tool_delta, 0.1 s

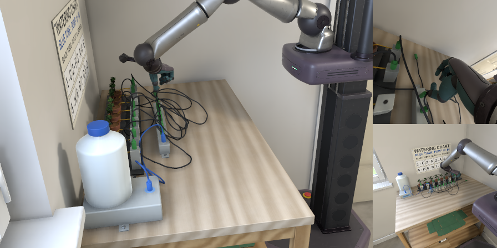R -127 542 1421, 2 98 21, 33 -20 92, 11, tips 17 29 107, 18 66 108, 6 43 74, -10 40 66, -21 39 60. Base. Camera 1493, -2 44 90, 100 5 0

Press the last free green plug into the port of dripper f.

R522530519511508536501t501500500i500500500m500500500r500500500l500500500 B500500500
